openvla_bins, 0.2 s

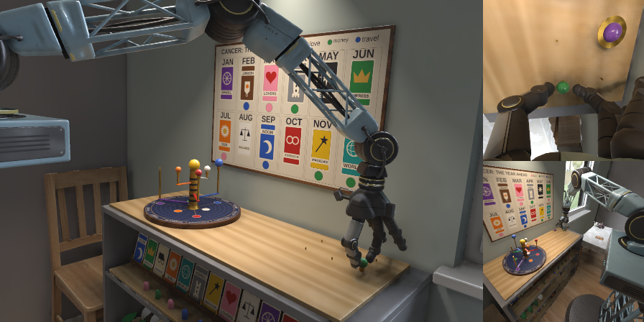R 307 240 901, -5 99 16, 81 -6 58, 34, tips 0 -29 175, 30 125 156, 0 28 178, -30 124 157. Camera 1301, 5 -99 -16

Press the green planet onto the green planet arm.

128 131 129 128 128 128 57 128 128 128 128 128 128 128 128 128 128 128 128
